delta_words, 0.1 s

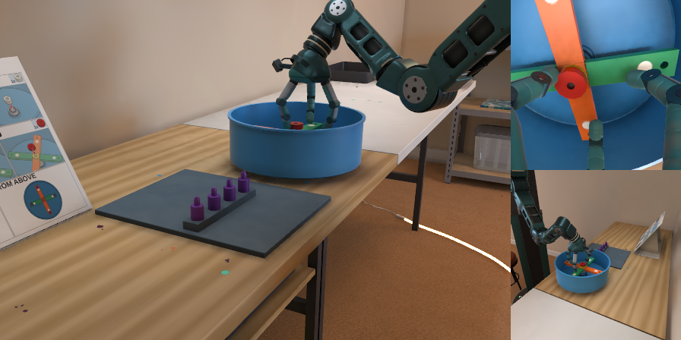R 123 272 1186, 0 100 0, 94 0 35, 80, tips 0 -53 153, 40 23 153, -40 23 152. Base. Camera 370, 0 31 95, 100 -1 0

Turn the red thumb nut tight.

R left 5 away 20 cw 1 close 5t500509499i500501500m500500500 B500500500
